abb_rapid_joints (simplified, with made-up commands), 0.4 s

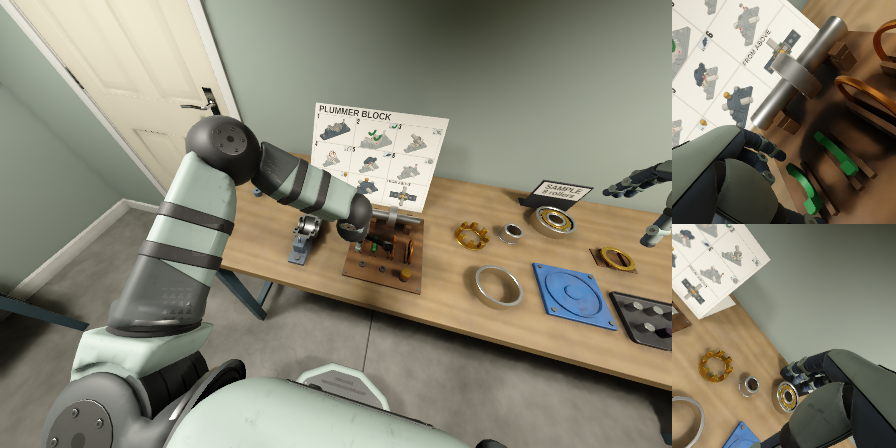R joints 169 58 47 103 80 -19 -52, 449 -357 343, 0 0 -100, 100 0 0, 81, tips 13 -10 103, 18 89 104, 3 90 105, -11 90 102. L joints 117 7 51 106 52 20 5, 514 40 44, -1 -1 -100, -100 1 1, 43, tips 13 -1 105, 13 -78 105, 5 -37 62, -8 -34 55. Torso joints 722. Base. Head 14 52. Camera 127 16 599, 60 15 -79, 25 -97 0
T_ROB_R: MoveAbsJ [169.3,58.1,46.6,102.8,79.6,-18.9,-51.8], v10, fine, tool0;
T_ROB_R: g_MoveTo 80.6;
T_ROB_R: Set_thumb [12.5,-10.3,103.3];
T_ROB_R: Set_index [17.8,89.0,104.3];
T_ROB_R: Set_middle [3.3,89.6,105.3];
T_ROB_R: Set_ring [-10.6,89.9,102.2];
T_ROB_L: MoveAbsJ [116.7,7.3,50.9,106.0,52.4,19.9,5.2], v10, fine, tool0;
T_ROB_L: g_MoveTo 43.3;
T_ROB_L: Set_thumb [12.7,-1.4,104.6];
T_ROB_L: Set_index [12.8,-77.6,105.1];
T_ROB_L: Set_middle [4.8,-37.0,62.5];
T_ROB_L: Set_ring [-8.5,-33.8,55.4];
Set_torso [722.1];
Set_base [0.0,0.0,0.0];
Set_head [14.2,51.7];

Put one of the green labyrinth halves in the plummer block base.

T_ROB_L: MoveAbsJ [116.1,7.0,50.6,105.7,52.1,20.6,5.3], v20, fine, tool0;
T_ROB_L: g_MoveTo 40.5;
T_ROB_L: Set_thumb [12.7,-3.9,104.6];
T_ROB_L: Set_index [12.8,-73.2,105.1];
T_ROB_L: Set_middle [4.8,-37.0,61.8];
T_ROB_L: Set_ring [-8.5,-33.7,54.7];
Set_base [-0.1,0.3,0.0];
